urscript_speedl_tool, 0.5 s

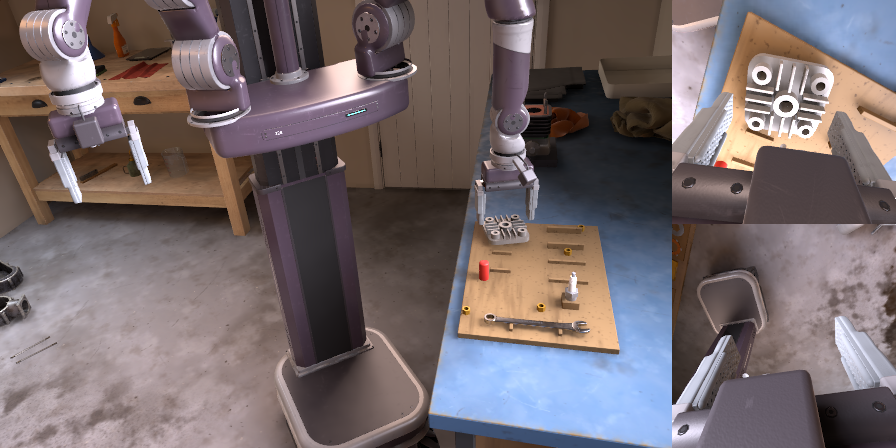R -395 341 762, 0 100 0, -93 0 -37, 94. L 284 639 1023, -1 100 0, 100 1 -1, 94. Base. Camera 706, -7 51 86, 99 13 0

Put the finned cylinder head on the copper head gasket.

speedl(in_tool([0.000, -0.001, 0.000, 0.00, 0.00, 0.00]), a=5) # right
rq_move(0) # right
speedl(in_tool([0.000, 0.004, 0.055, -0.01, 0.00, 0.00]), a=5) # left
rq_move(0) # left
set_base([0.000, 0.000, 0.000])
